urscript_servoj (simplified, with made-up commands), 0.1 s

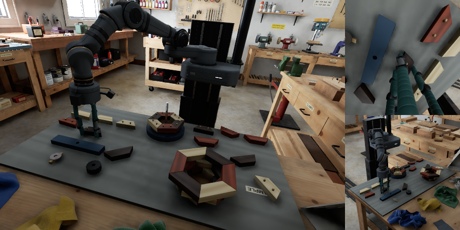R joints 62 -39 65 67 -15 55 -21, 567 -327 31, 1 0 -100, -29 -96 0, 52. Torso joints 851. Base. Camera 1058 161 459, -85 -26 -47, -33 94 8
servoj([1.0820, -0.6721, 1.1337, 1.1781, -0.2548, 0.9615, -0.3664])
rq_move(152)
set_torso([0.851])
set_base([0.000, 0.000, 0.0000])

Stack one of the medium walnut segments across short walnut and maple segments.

servoj([1.0939, -0.6943, 1.1136, 1.2117, -0.2503, 0.9447, -0.3201])
rq_move(170)
